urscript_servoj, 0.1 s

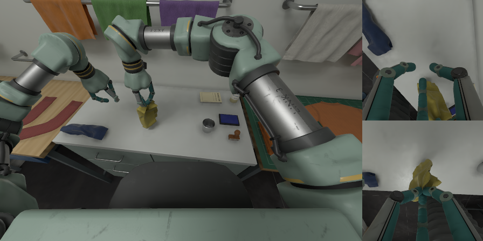R joints 107 -12 -100 65 -101 103 -13, 480 155 616, 0 0 -100, -55 -83 0, 1, tips 0 -9 147, 6 5 147, -7 4 147. L joints 73 53 -53 105 122 -128 -91, 532 323 598, 25 -4 -97, 97 -1 25, 34, tips 0 25 147, 22 -12 146, -22 -12 147. Torso joints 347. Base. Head 0 52. Camera 102 3 973, 62 0 -79, 0 -100 0
servoj([1.8684, -0.2174, -1.7417, 1.1332, -1.7676, 1.7929, -0.2321]) # right
rq_move(254) # right
set_thumb([0.000, -0.009, 0.147]) # right
set_index([0.006, 0.005, 0.147]) # right
set_middle([-0.007, 0.004, 0.147]) # right
servoj([1.2669, 0.9320, -0.9230, 1.8282, 2.1253, -2.2404, -1.5937]) # left
rq_move(194) # left
set_thumb([0.000, 0.025, 0.147]) # left
set_index([0.022, -0.012, 0.146]) # left
set_middle([-0.022, -0.012, 0.147]) # left
set_torso([0.347])
set_base([0.000, 0.000, 0.0000])
set_head([-0.0023, 0.9019])

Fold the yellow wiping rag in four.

servoj([1.8654, -0.2402, -1.7566, 1.0826, -1.7571, 1.7931, -0.3847]) # right
rq_move(237) # right
set_thumb([0.000, 0.008, 0.137]) # right
set_index([-0.013, -0.008, 0.132]) # right
set_middle([0.014, -0.008, 0.131]) # right
rq_move(193) # left
set_thumb([0.000, 0.025, 0.146]) # left
set_middle([-0.023, -0.013, 0.147]) # left
